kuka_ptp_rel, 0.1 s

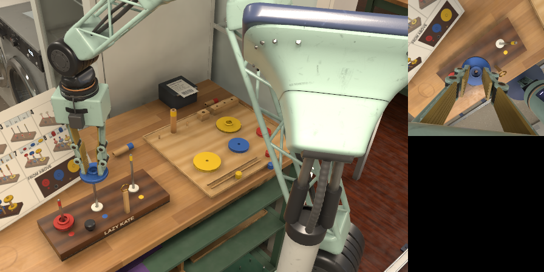R joints -23 20 112 -1 48 68, 625 246 204, 0 -1 -100, -70 -72 1, 33. Torso joints 22. Base. Camera -236 603 1012, 59 -52 -62, -64 -77 4

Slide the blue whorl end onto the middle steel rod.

PTP_REL {A1 -0.17, A2 0.12, A3 -0.11, A4 -0.02, A5 0.00, A6 0.18}
GRIP(0.0)
